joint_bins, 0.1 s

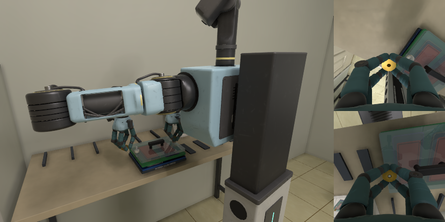R joints 82 20 -94 117 -100 87 -159, 326 5 889, 1 0 -100, 24 97 0, 0, tips 19 -6 130, 19 8 131, -19 9 131, -19 -8 130. L joints 81 80 -88 137 -97 86 -10, 334 263 915, 0 0 -100, 38 -92 0, 0, tips 19 7 130, 19 -8 130, -19 -11 131, -19 12 130. Torso joints 681. Base. Camera -348 529 1267, 78 -56 -27, -59 -81 -1

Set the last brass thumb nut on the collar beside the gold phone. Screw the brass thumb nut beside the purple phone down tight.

128 128 128 128 128 128 128 0 128 128 128 128 128 128 128 128 128 128 128 128 128 116 128 125 128 129 137 1 128 128 128 128 128 128 128 128 128 128 128 128 127 128 128 128
